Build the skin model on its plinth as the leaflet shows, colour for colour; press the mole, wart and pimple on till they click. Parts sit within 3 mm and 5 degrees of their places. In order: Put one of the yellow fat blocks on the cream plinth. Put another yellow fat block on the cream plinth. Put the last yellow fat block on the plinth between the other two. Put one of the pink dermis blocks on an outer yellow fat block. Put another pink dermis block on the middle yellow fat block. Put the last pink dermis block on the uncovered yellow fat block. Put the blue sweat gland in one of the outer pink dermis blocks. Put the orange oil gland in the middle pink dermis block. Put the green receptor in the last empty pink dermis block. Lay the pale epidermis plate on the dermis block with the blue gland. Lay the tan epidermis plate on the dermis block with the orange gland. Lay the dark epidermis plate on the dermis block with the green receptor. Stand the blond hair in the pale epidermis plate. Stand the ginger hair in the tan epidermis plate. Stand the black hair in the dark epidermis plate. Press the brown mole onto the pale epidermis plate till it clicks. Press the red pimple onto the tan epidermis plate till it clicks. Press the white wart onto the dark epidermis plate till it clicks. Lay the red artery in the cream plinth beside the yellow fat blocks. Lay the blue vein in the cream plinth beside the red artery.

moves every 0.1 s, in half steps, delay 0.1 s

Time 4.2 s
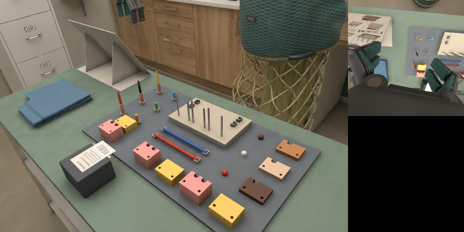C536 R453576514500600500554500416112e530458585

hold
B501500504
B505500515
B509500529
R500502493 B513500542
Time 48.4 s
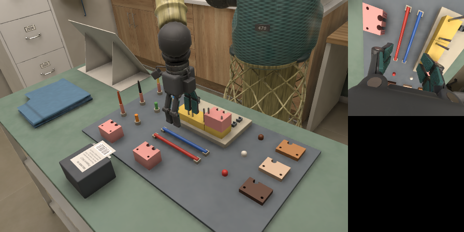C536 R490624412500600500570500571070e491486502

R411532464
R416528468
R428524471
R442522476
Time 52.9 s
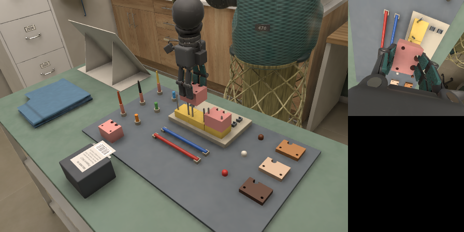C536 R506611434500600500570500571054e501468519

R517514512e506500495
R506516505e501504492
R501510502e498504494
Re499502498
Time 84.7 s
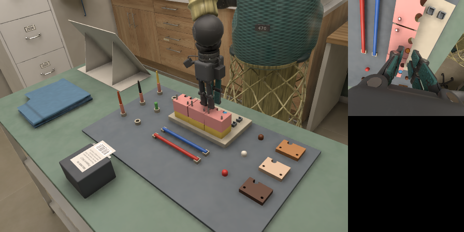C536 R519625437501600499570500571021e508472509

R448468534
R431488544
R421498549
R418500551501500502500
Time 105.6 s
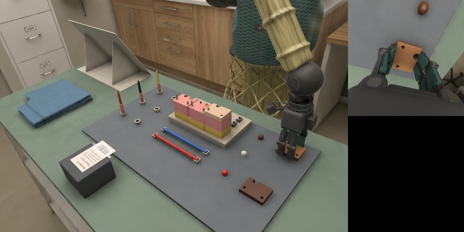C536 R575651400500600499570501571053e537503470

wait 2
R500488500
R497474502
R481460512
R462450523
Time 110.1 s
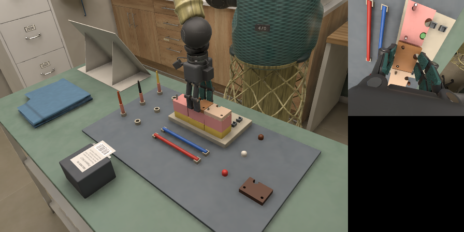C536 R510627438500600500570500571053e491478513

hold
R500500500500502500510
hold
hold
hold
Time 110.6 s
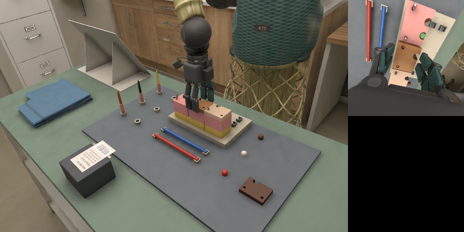C536 R510627438500600500571500571063e491478513

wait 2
R503488500
R503474498500500500506
R508468481
R517470460
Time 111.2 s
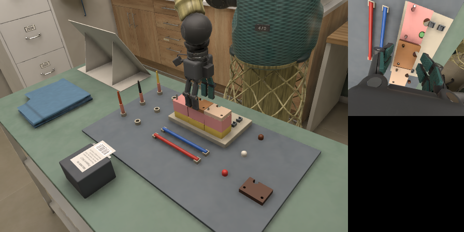C536 R511622436500600500571500571069e491476515

R528480434
R535490416e516526451
R539498409
R538502407
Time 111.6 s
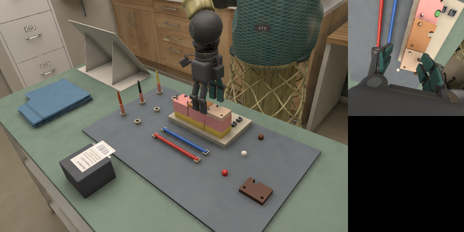C536 R518620419500600500571500571069e495481505

R539510406
R541518407
R537528410
R536534411
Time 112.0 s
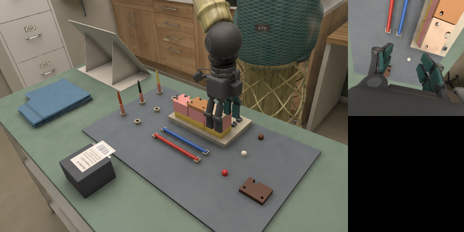C536 R525622401500600501571499571069e500488494

R535540414
R535544414497498500500
R537544415
R533540418
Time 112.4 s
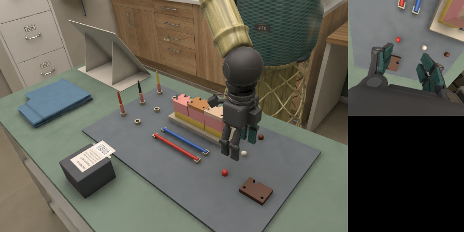C536 R533631382500600501570499571069e508502479

R529534428e525566454
R524530442
R516532458
R510532473
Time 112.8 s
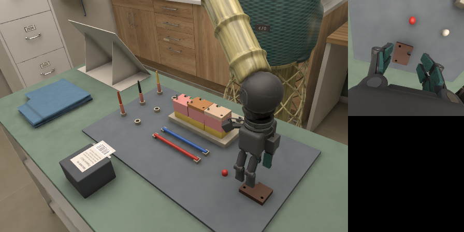C536 R539638367501600500570499571069e514517468

R505528486
R501520494
R499510498
hold
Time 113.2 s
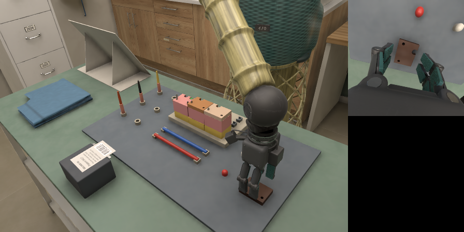C536 R540644364500600500570500571070e516523464

hold
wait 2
R500506500
R500512500
R501522502
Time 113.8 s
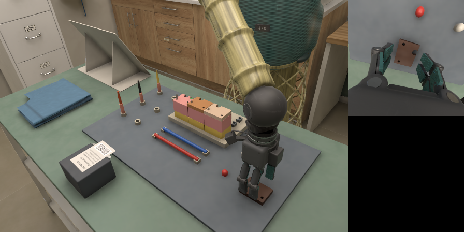C536 R540645364500600500570500571069e516524464

R501526502
R501524502
R500516500
hold
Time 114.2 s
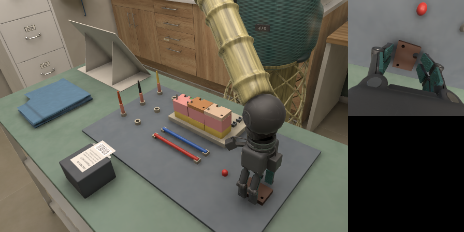C536 R540650364500600500570500571069e516527463

hold
R500498500498500501474
hold
hold
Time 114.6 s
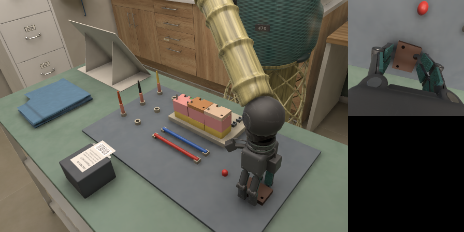C536 R540650364500600499570500571065e516527463

hold
hold
hold
R501486502
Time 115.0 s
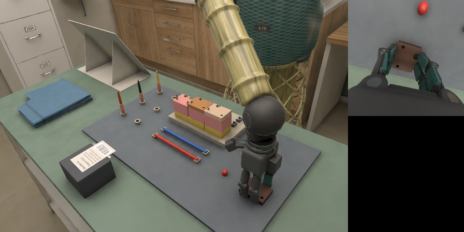C536 R540650364500600499570501571053e517527463

R498472507
R488458527
R477450550
R465442566
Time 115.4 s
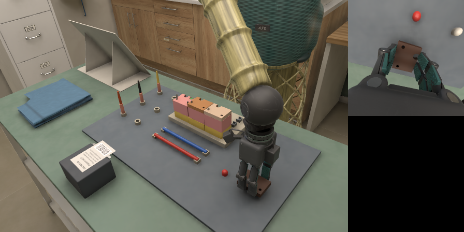C536 R538644368500600499570501571053e515521465

R461442579
R461442584e452426563
R461444584e452430566
R456444585e459432568
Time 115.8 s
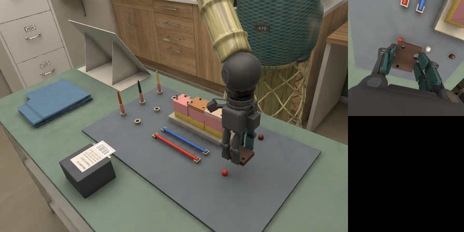C536 R529630388500600498570502571053e505500481

R456444585
R457452587
R456462588
R452474593
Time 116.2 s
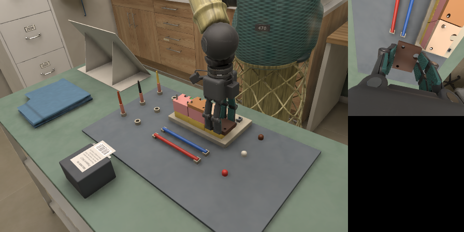C536 R521621404500600498570502571053e499489494

R450480597
R452486596
R452488596e458470574
R452490596e459474575
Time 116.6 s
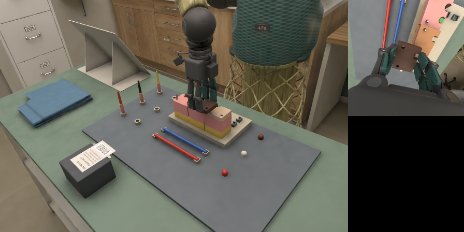C536 R510617425500600498570501571053e492479510

R452492593
R460492580
R469494566
R477504550503500500500
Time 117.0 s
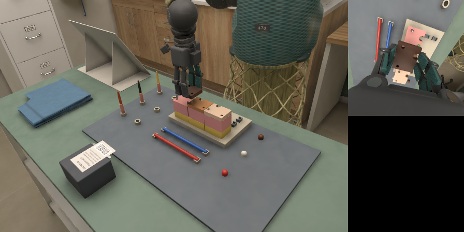C536 R501615444500600498570501571053e484473527

R482514533
R489520518
R498518507
R501510502
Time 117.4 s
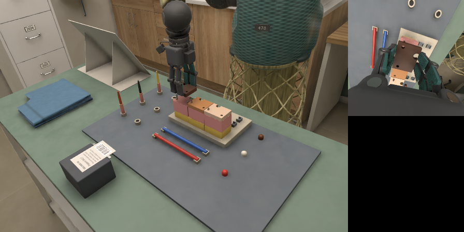C536 R498618450500600499570500571053e482473531

hold
hold
hold
hold
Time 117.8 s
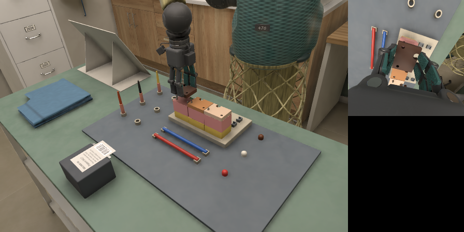C536 R498619450500600499570500571053e482473530

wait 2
R500504500
R501510502
R501516502
R500516500
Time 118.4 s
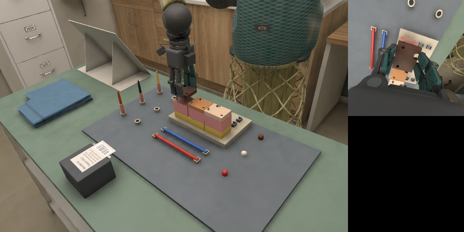C536 R498620450500600499570500571053e482474529

R500516500
R500516500
R501516502
R502514499
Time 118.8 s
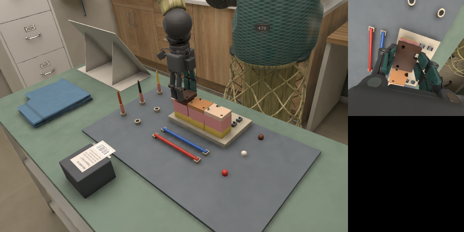C536 R498624450500600499570500571053e482475527

R502512499
R500510500
R501506502
hold
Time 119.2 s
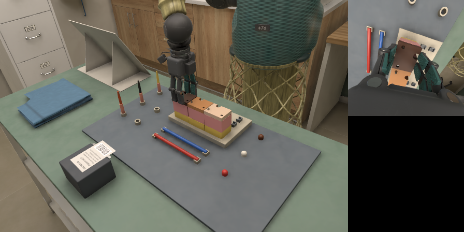C536 R498627450500600499570500571053e482476524

hold
hold
hold
R500500500500502500510
hold
